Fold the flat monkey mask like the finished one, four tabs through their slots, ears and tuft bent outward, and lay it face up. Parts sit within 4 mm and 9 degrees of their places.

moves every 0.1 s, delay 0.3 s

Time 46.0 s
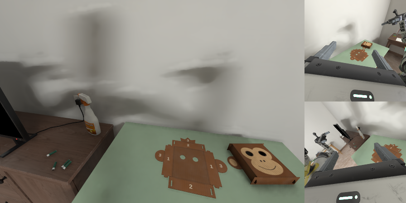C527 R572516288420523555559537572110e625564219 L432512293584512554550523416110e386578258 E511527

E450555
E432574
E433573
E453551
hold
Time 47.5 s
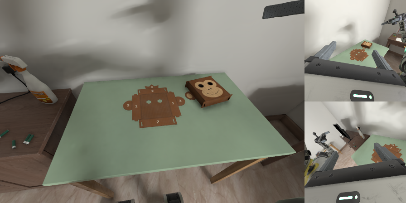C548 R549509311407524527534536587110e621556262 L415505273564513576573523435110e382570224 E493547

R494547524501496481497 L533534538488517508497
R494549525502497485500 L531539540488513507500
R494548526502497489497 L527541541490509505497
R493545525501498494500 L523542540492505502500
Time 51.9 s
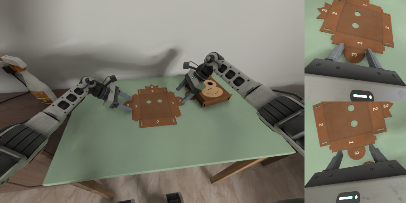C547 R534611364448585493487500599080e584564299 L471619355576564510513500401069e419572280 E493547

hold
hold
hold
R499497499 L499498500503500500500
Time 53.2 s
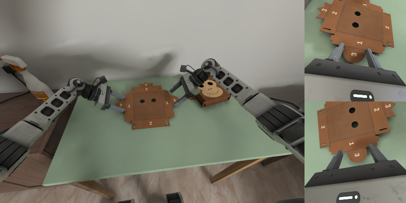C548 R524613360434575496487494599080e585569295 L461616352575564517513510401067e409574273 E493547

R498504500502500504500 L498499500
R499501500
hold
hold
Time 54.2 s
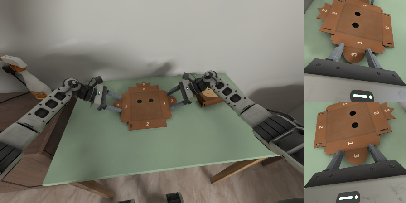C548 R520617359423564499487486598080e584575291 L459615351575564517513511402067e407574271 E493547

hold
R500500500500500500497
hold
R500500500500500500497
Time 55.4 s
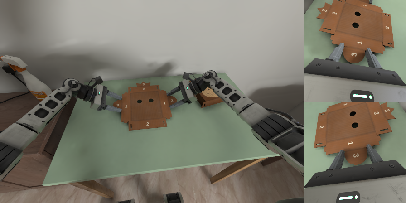C548 R520617360422563498486486598067e583575292 L459615351575564518513512402069e407574270 E493547

L499508501502500501497
L499506501
L500502501501500500497
hold
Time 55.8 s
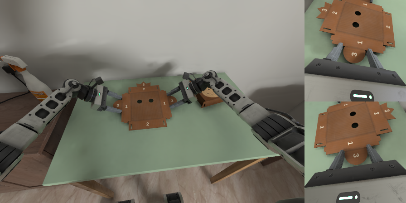C548 R520617360423563498487486598067e583575292 L459616351575564518513513402071e407575270 E493547

L500499500500500500497
hold
R500500500500500499500 L500500500499500501500
R500501500497501496500 L500501500496499503500
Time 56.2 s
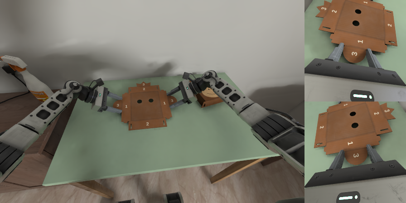C548 R520617360422563498487486598067e583575292 L459617352575564519513514402067e407575270 E493547

R500503500495501492500 L500502500492499506500
R499504501495501485500 L500503501490499512500
R498502500496501479500 L501502500491499518500
R497496499498501483500 L502497500494499515500
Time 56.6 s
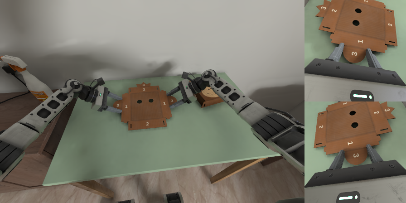C548 R520617360425566497487490599067e583574292 L459617352572567517513511401067e407574271 E493547

R496491498500501492500 L505491499498499508500e503495506
R492487494500500502500e502503497 L510486496500500499500e500502498
R487483489499500510500 L514483493501501490500
R485485486497499520500 L515485491502501480500
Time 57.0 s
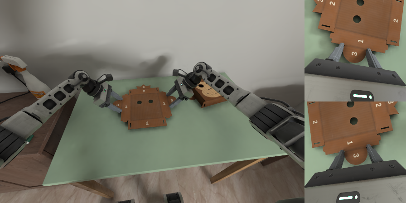C548 R520617360443582495487498599067e581570297 L458617352557582510513503401067e409569277 E493547

R488489488497499528500 L513488490503501472500
R491492489496500531500 L510492491503501469500
R492492488495500531500 L508493490502501469500
R495489481488501526500 L506489483495500471500
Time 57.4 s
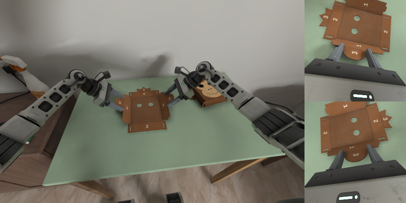C548 R516611355429570492487498599067e583572294 L463611349570571511513503401067e408571274 E493547

R498486473481502521500 L503485474486499475500
R500485464477503516500 L502485465481499479500
R501487458477503513500 L502487459480498482500
R502489456478503511500 L503490457480498484500
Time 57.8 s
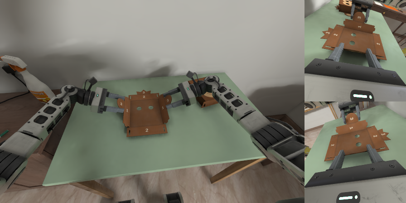C548 R514607349408536487488506599067e583579287 L465607343593536510513495401067e409579267 E493547

R502491456478504510500 L504491457480497486500
R501492457476504508500 L505492458478497488500
R499493461474504506500 L505493462476497489500
R498494476473504505500 L504495477475496490500
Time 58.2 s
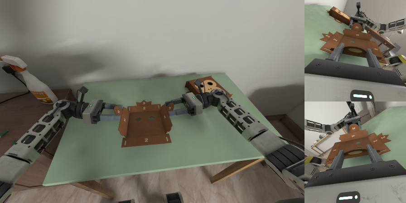C548 R515601332402514485490535593067e589585274 L466601327599513507511465407067e405585254 E493547

R496497492473504504500e501504487 L504497494475496491500
R493499506475504503500 L505498508476497492500
R490500513478503502500 L508500515478497494500
R487501516480502500500 L510501518480497496500
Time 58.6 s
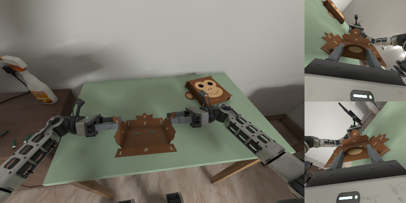C547 R515598319401501489493566575067e597587260 L468598314599501511509434425067e400588238 E493547

R486502515481502499500 L510502517482498497500
R489503512485501498500 L508503514486499498500
R492504508490501498500 L506504509490500499500
L504503505
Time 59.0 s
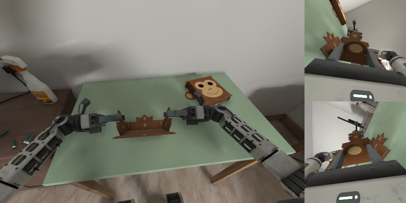C547 R511597325400496494494585552067e594588262 L471597320599496516505414448067e402588241 E493547

R498503501499500499500
hold
L500502501500500501500
hold
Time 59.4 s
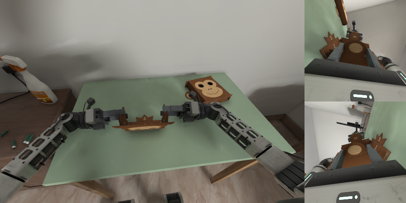C547 R508597327400497495495591541067e592588265 L473597323599496517504409459067e403588245 E493547

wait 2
R498503501498500500494 L501503501498500500494
R496503503495500500500 L502503502495500500500
R496504505491500499500 L502504505491500500500
R497505508489499499500 L501505508489500499500
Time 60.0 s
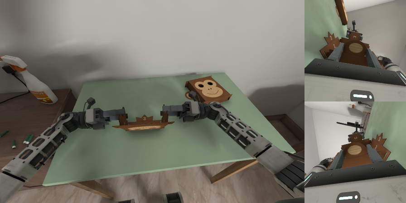C547 R508597327400497495495591540067e592588265 L473597324599496517504409459067e403588245 E493547

R498505509487499498500 L500505510488500499500
R498504509487500499500 L500504510487500499500
R498504510487500499500 L500504510487500499500
R498504510487500498500 L500504510487500499500
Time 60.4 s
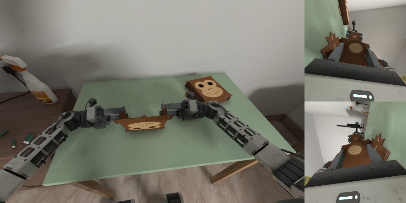C547 R507598330400497496496595530066e591588267 L473598326598497517503405470066e404587247 E493547

R499505510485500498500 L500505511486500499500
R499505511484501498500 L499506511485499499500
R499506511484504498500 L499506511485496499500
R499506510485508498500 L499506510485493499500
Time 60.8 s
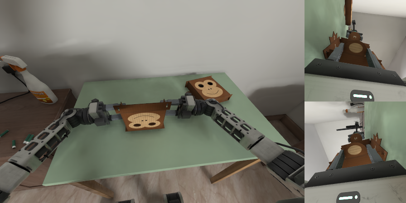C548 R506600334400498495498599510066e590587271 L472600330598499517501401489066e404586251 E493547

R499507509485509497500 L499507509485491500500
R499507509486509497500 L499507508486491500500
R499506507489507497500 L500506506489493500500
R499505503493504498500 L500505503493496500500
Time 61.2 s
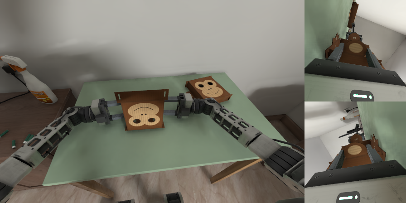C548 R506602338400500501500599488066e589586273 L472602334597501522498401512066e405585253 E493547

R499503501497502499500 L501503501497498500500
hold
hold
R499499497497500499500 L502499497497500500500
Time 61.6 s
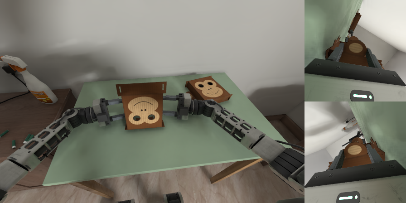C548 R506604341401504511501596471066e591586272 L471604337595505531496404528066e403585251 E493547

R499495495493500499500 L502495495493500499500
R500487490485500498500 L502487490485500499500
R500481486477500498500 L502481486477500498500
R501479483470499497500 L502479483470500497500
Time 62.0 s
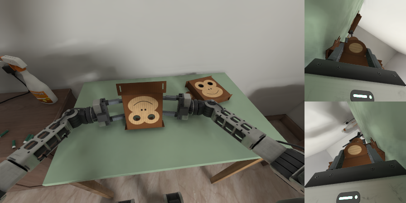C548 R506604341401505511502595469066e592585271 L471604337595506532496405531066e402585251 E493547

R501481483466499497500 L503482483466500497500
R501488483463500496500 L502488484463501497500e484480502
R501494484462500496500 L502494484462501496500e488483504
R501498485462499496500 L502497485462501496500e491484506
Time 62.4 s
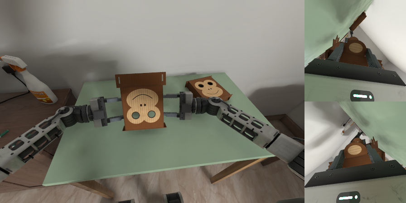C548 R506597335401512508505581441066e600579272 L472597331595512530492419559066e394578249 E493547

R501498487462499496500 L502498487463500497500
R501498488462499496500 L502498489463501497500
R501498489462500497500 L501498490462501496504
R500498491462500498500 L501498491462501495500
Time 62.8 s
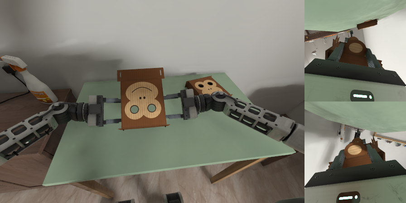C548 R507594329402520500508538408066e607570275 L473594325596520520489462592066e388571250 E493547

R500497492462499498500 L501497492463500495500
R500496493462500498500 L501497493463500494500
R500496494462501499500 L501496495463500494500
R501494495462501499500 L501494496463499494500
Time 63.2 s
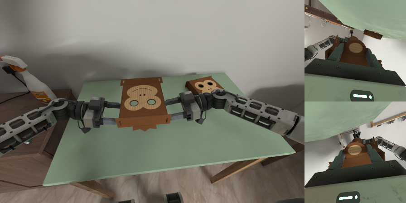C548 R508593324403521488508483402066e608565278 L473593320597521508488517598066e387566254 E493547

R500492496463500499500 L501491497463499494500
R500486497463501498500 L500487497464499495500
R500482498463501499500 L500483498464499495500
R500482500464501499500 L500483500465498495500
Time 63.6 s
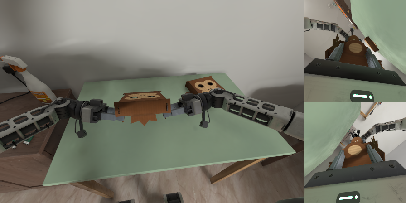C548 R508592321403515479506434425066e607564281 L474591318599514499491566574066e387564257 E493547

R500486503466501499500 L500487502466497496500
R499493505469501499500 L500494505470498496500
R499499507474501499500 L499500507474498497500
R498504513484501500500 L499505513484499498500
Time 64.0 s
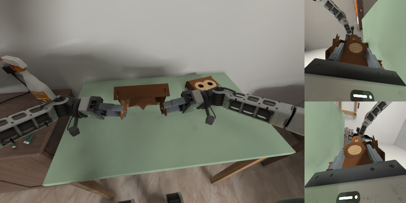C548 R508585321403506476501405470066e607561283 L474585317600506497496595530066e386561258 E493547

R498507518 L498508518495499499500
R498511517505501502500 L499512517505500500500
R499515512512501503500 L499515512513500501500
R499520507516500503500 L500520507516500501500
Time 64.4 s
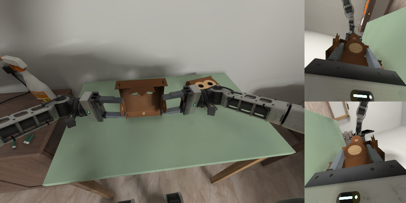C547 R507584324403501476498400506066e605561285 L473584321600501499499600494066e387561261 E493547

R500523504516500503500 L500523504517500501500
R500523502516500503500 L500524502516500501500
R499522501514500503500 L500523501515500501500
R499516501510500502500 L501517501511500500500
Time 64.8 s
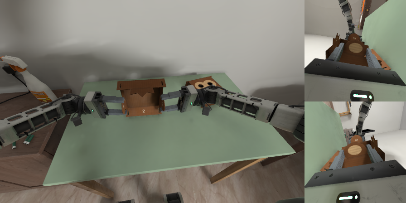C548 R507590330403502477500400492066e600564288 L473590326600502499498600508066e392564264 E493547

R500510499506499502500 L501511500506500500500
R500505499 L501505499503501500500
hold
R499502500499500501500
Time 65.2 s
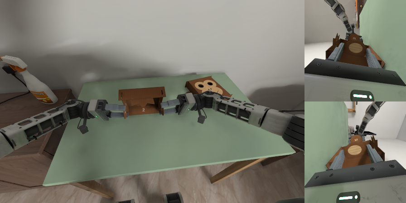C548 R507599331402504478502404472066e597568287 L473599327600504500496596528066e395568265 E493547

hold
hold
R501500501498502501492 L499501501499498498492
R502498501498505502500 L498498502498494497500
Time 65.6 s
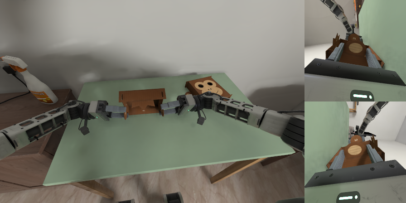C547 R507600331403504478503405469066e597569288 L473600327600505499495595532066e396569265 E493547

R504493502497512505500 L496493502498487495500
R506489503497519507500 L493489502498481493500
R507488503497523509500e521508466 L491489501499477492500
R509491504497523509500e517510465 L490491502499477491500
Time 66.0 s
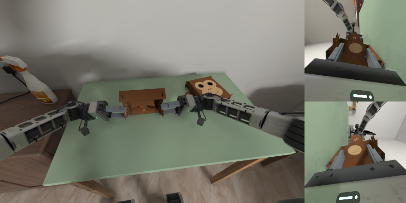C548 R507600330402503481503405469066e598569286 L473600327600503503496595531066e395569263 E493547

R509493504499517507500e511508474 L489493502501483494500
R509495503502508504500e506503486 L490495502503491497500
R508497503506496500500e500497503 L491497502506503502500
R507499503510486496500e495492517 L493499502509514506500
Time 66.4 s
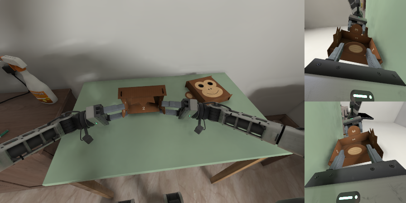C548 R507595331401493510504404472066e605572274 L472595327595494531497596528066e389572250 E493547

R506500503514481493500e491489525 L493500502512519510500
R505502502516481491500e490489525 L495502501514519511500
R504504501518481491500e488490524 L496503501516518513500
R503506501519482490500e488490522 L497505501517518514500
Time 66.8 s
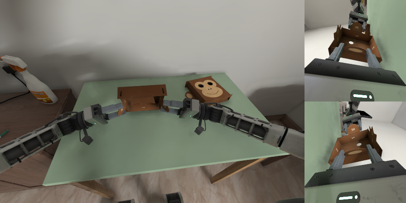C547 R509594331400492506505407464066e605572276 L471594327596493527496593537066e389572252 E493547

R502507502520483489500e488488521 L497507501517517515500
R502508502521484488500e489487519 L498508501517516516500
R501510502521485486500e491486517 L499509502517515518500
R501511501520486485500e494485515 L500510502516514519500
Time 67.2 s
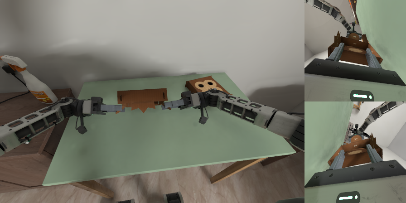C548 R510596332403508479506418442066e599567286 L469595328600509501492581558066e393567263 E493547

R500511502520488484500e496485513 L500511502516512519500
R499511502519489484500e496485511 L501511502515511519500
R498508502515492488500e497489508 L501508502512508515500
R498505501510495493500e498493505 L502505501507504510500
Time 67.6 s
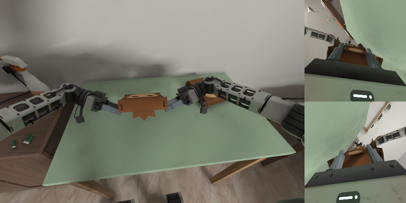C548 R511600333413535465507438422066e596562293 L468599328592536485489562578066e395560271 E493547

Re499497502 L502503500503502504500
R497501499501499499500 L503500500
hold
R497499499
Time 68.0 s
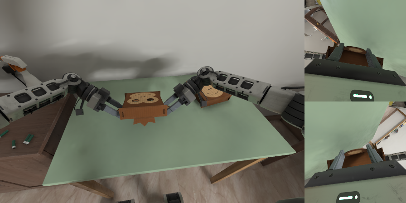C548 R511604334426557465507455411066e595557297 L468603329580558482487544589066e395555275 E493547

R497499499500500501500
hold
hold
hold
hold
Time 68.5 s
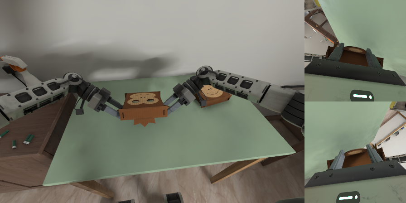C548 R511604334427559465507456411066e594557297 L468604329579559483487543589066e396555275 E493547

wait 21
R497499499
R498497499498501503500 L502498499498499497500
R499495498494502506500 L501496499496497494500
R499492497488506511500 L501492498491494488500
R499490497483509515500 L501490498486491482500
R499489497480511516500 L501490498484488480500
R499489497479512516500 L501490497483486481500
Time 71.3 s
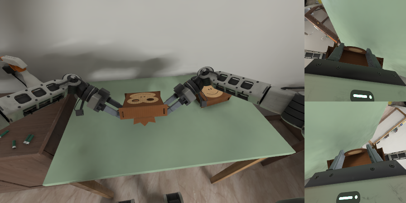C548 R511603334423552464507451413066e595557296 L468602329583554482488548587066e395556274 E493547

R500489497479514515500 L500490498483485482500
R500490498479515514500 L500491499483485483500
R501492499479516512500 L499492499482484484500
R501493499479517511500 L498493499482482486500
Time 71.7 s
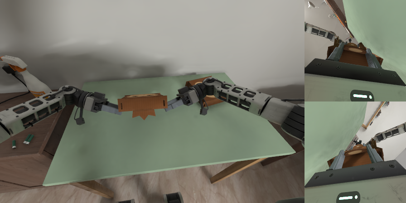C548 R510598332408523468507430429066e596563292 L469598328596524489490570571066e395562269 E493547

R502494500480519511500 L498495499483481486500
R503496500482520510500 L497497500484479487500
R504498500484522509500 L496499500486478488500
R504500501486522509500 L496501500489478490500
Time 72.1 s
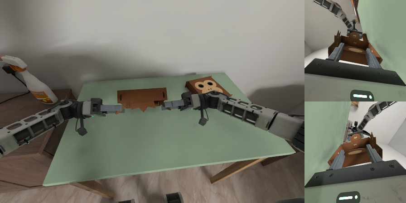C548 R509595331401500487506413452066e601569283 L470595327600502510494587549066e392568260 E493547

R504502502490517506500 L496502500492483493500
R505502502494510504500 L495502500495489496500
R505501502497505502500
L495501501500497499500
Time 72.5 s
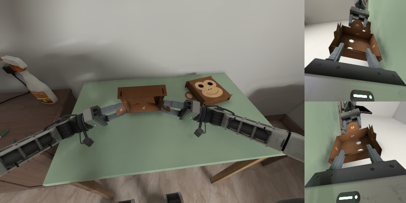C548 R509594331402489518505405471066e606573272 L470594327592491539497595530066e389573248 E493547

R504500501
hold
hold
R504499502502498500500 L496500501502502501500
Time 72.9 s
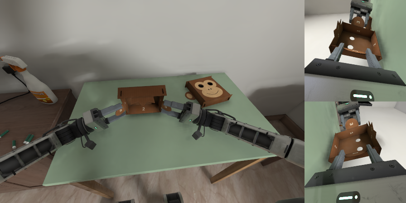C548 R509595331404488524505404474066e607574268 L470595327589490545497596527066e388574243 E493547

R504499502504495499500 L496499501503506502500
R504499502507488497500 L496499501506512505500
R504499501511483495500 L497499500509517508500
R503500501514480492500 L497500501512520510500
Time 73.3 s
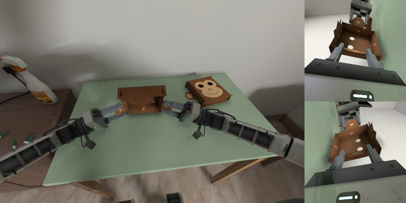C547 R509595331403488522505404472066e607574269 L470595327590490543497596529066e389574244 E493547

R503502501516480491500 L497502501514521512500
R502504501519480490500 L498504501516520513500
R502506501520481490500 L499506501518518514500
R501507501521483489500 L499507501518517516500
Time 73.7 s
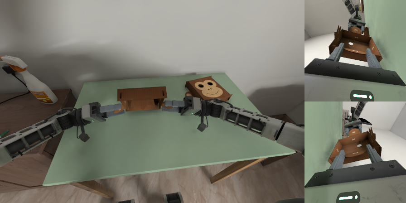C548 R510595332400496496505409458066e604570278 L469594327598497518495590543066e389570253 E493547

R501508501521484488500 L499508501518516517500
R500509502521485486500 L500509502517515518500
R500510502521486485500 L500510502517514519500
R500511502521487484500 L500511503517513520500
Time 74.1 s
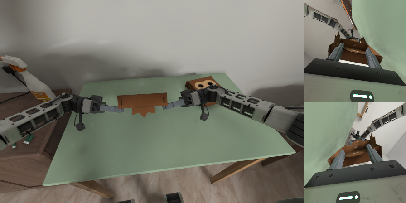C548 R511597332405515472507424435066e598566288 L468597328598517494491575566066e393565265 E493547

R499511502520488484500 L500511503516511520500
R499508502515492488500 L501508502511508515500
R499505501509495492500 L501505501507505510500
R499503500505497497500 L502503500
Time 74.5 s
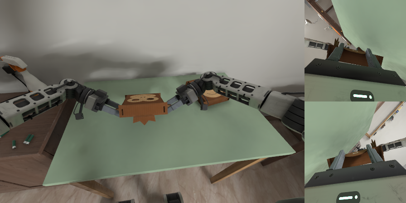C548 R511602333419546464507446416066e595560294 L468601329587547483488553584066e395559272 E493547

hold
hold
hold
hold
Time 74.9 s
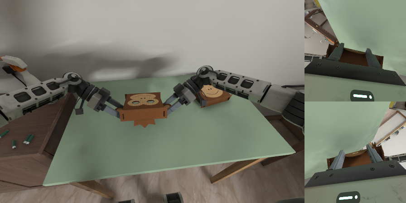C548 R512604334426558465507455411066e595556297 L467603329579559483487543589066e395554275 E493547

R497501500504497496500 L502502501502502505500
R496504501508495491500 L503504502506504511500
R495507502512494486500 L504507503509506518500
R495511502514493481500 L504511503510507523500
R496512502514493478500 L504512503510507527500
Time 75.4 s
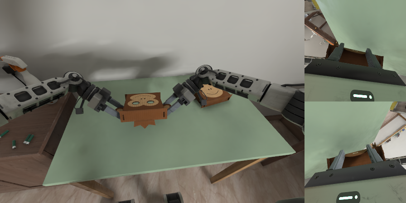C548 R511604334430563466507458409066e594556297 L467604329575564483487540591066e395554275 E493547

R497512502513494477500 L503512503508507527500
R498510501510495481500 L502509502506505522500
R499507501506496487500 L501506501504503515500
R499503500503498493500
